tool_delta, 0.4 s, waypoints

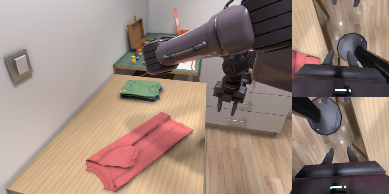R 403 488 836, -7 99 -11, -84 0 54, 43. L 325 488 715, 7 99 12, 84 0 -54, 43. Base. Camera 595, -1 51 86, 100 1 0

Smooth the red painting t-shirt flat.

R500500500 L500500500 B504483544
